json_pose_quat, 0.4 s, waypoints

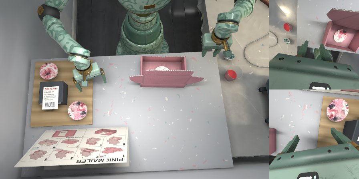R 512 -349 126, 30 2 -95, 19 -98 4, 110. L 487 206 203, 13 -3 -99, -20 -98 0, 40. Base. Camera 820 -189 1086, -25 3 -97, 18 98 -1
{"right": {"position": [0.512, -0.349, 0.126], "rotation": [0.006, 0.983, 0.096, 0.154], "gripper": 0.110}, "left": {"position": [0.487, 0.206, 0.203], "rotation": [0.006, 0.993, -0.100, 0.066], "gripper": 0.040}, "base": [0.000, 0.000, 0.000]}

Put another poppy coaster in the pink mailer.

{"right": {"position": [0.590, -0.451, 0.114], "rotation": [-0.022, 0.976, 0.151, 0.155]}}
